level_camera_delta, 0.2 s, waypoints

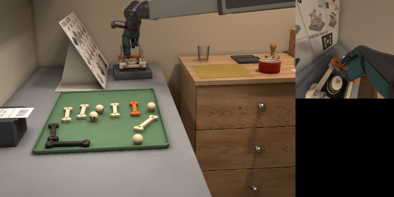R -97 349 1674, -1 100 0, -20 0 98, 12, tips 15 34 122, 23 62 122, 6 60 123, -8 29 64, -17 31 56. Base. Camera 431, -1 31 95, 100 2 0

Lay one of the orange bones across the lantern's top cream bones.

R500500500500500500505t500497500i500504500m500504500r500500501l501500501 B500500500
